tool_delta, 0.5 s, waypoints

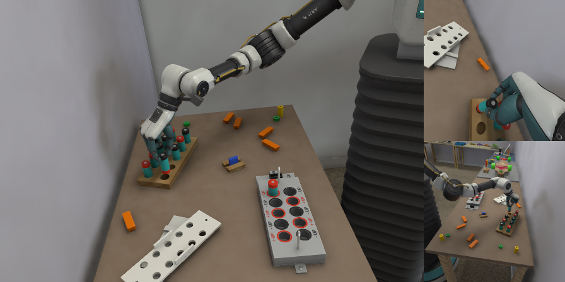R -200 561 801, -1 100 0, -73 -1 -68, 10, tips 15 28 125, 16 63 126, 7 44 64, -10 41 57, -22 41 52. Base. Camera 667, -6 55 83, 99 10 0

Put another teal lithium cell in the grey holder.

R610458474500501498490t501515496i502485496m500500499r499502499l500500500 B500500500
